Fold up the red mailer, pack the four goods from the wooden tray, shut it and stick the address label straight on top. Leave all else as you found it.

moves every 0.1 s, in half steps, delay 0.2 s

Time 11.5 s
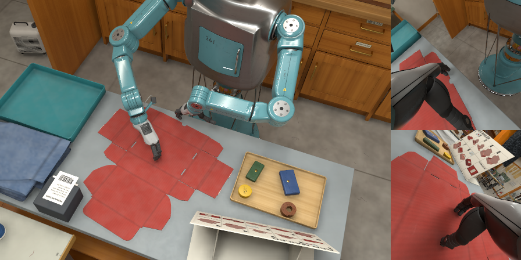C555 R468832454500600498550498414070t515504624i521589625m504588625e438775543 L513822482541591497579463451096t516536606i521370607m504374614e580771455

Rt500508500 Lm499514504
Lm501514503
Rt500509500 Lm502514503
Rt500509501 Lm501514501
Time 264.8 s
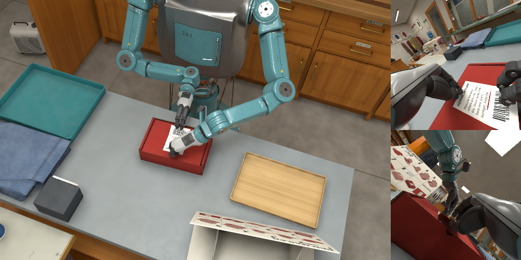C555 R496813469482564425485423438012t516542623i521570623m504570623e440804547 L490814440472594517582515555000t512444619i520453623m504457618e585778482

R502502509
R502502509i500501502m500501502
R504502511 L505534503504500499500
R504504511
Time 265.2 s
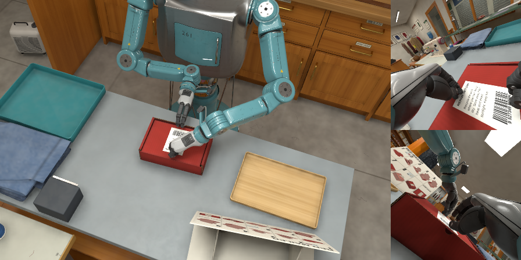C555 R497813471482564426485423438013t515543623i521571624m504571624e440805548 L490814440472594517582515555000t512444619i520453623m504457618e585778482

R502504509
hold
R500500498
hold
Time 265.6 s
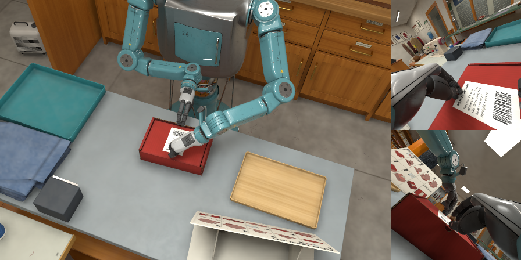C555 R498813474482564426485423438013t515543623i521571626m504571625e441806550 L490814440471594517582515555000t512444619i520453623m504457618e585778482

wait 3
R499502496
R499502494
hold
R499502496
hold
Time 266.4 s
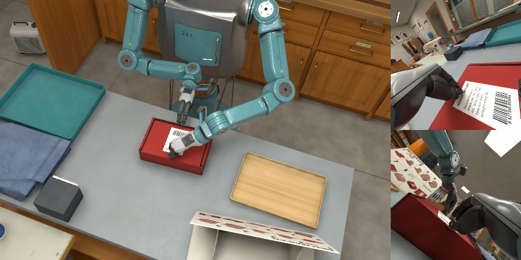C555 R498813474482564426484423438013t515543623i521571626m504571625e441806549 L490814440471594517582515555000t512444619i520453623m504457618e585778482

hold
R464478504504496499500t500498502i500494500m500495500
R431456506511488496500e412472506
R429462487528472494500t500499502i500494500m500494500e390448496
R449482465541458491500t500502500i500494500m500494500e388428488
R459490457548450489500i500494500m500494500e393410483
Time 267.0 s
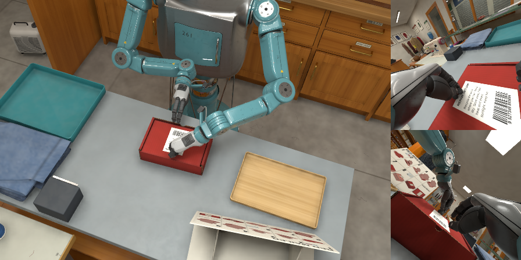C555 R489808475488569429487428432011t515541624i521566626m504567626e426800550 L490814440471594517582515555000t512444619i520453623m504457618e585778482

R463492456550448489500i500494500m500494500e402398479
R465492459546452488500i500493500m500494500e423394478
R468494460542456487500i500493500m500494500
R470496462540460489500i500493499m500494499
